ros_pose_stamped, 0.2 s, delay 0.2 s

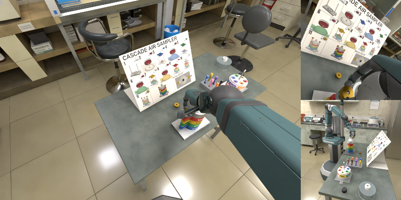R 204 472 974, 0 0 -100, 32 95 0, 9, tips 9 30 124, 20 63 125, 7 44 70. Base. Head 70 52. Camera -34 244 1422, 21 58 -79, 94 -34 0
pose: {position: {x: 0.2037, y: 0.4719, z: 0.9745}, orientation: {x: -0.164, y: -0.987, z: -0.001, w: 0.001}}
gripper: {position: 0.0087}
thumb: {thumb_x: 0.0089, thumb_y: 0.0302, thumb_z: 0.1245}
index: {index_x: 0.0202, index_y: 0.0635, index_z: 0.1250}
middle: {middle_x: 0.0065, middle_y: 0.0444, middle_z: 0.0698}
base: {forward: 0.0000, left: 0.0000, turn_left: 0.000}
head: {pan: 1.221, tilt: 0.907}

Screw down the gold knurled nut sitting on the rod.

pose: {position: {x: 0.2038, y: 0.4716, z: 0.9745}, orientation: {x: -0.163, y: -0.987, z: 0.000, w: 0.002}}
gripper: {position: 0.0102}
thumb: {thumb_x: 0.0145, thumb_y: 0.0270, thumb_z: 0.1244}
index: {index_x: 0.0151, index_y: 0.0680, index_z: 0.1250}
middle: {middle_x: 0.0065, middle_y: 0.0443, middle_z: 0.0690}
base: {forward: -0.0001, left: 0.0000, turn_left: 0.000}
